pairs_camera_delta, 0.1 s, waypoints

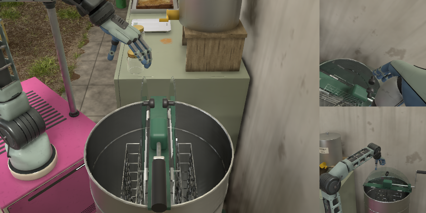R -78 -122 789, 0 79 61, 98 12 -16, 81, tips 13 -10 103, 18 89 104, 3 90 105, -11 90 102, -24 88 86. Camera 1591, 0 -79 -61

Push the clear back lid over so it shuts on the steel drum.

position x=+20 y=+0 z=-1 rotation rx=+0.3 ry=-3.8 rz=-3.0
